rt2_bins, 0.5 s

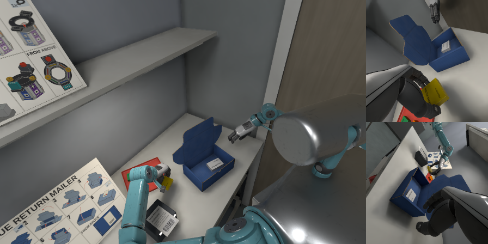R 519 -175 150, 37 2 -93, 15 99 8, 36, tips 15 22 124, 21 73 126, 5 72 125. L 538 253 94, 6 -5 -100, -60 80 -8, 52, tips 15 -10 124, 21 -76 125, 4 -77 125. Base. Camera -23 421 881, 70 -37 -61, -51 -86 -6

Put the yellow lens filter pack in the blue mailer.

0 128 128 128 128 128 128 159 128 128 128 128 128 128 128 128 128 87 58 150 119 127 195 157 128 128 128 128 128 128 128 128 128 128 128 128
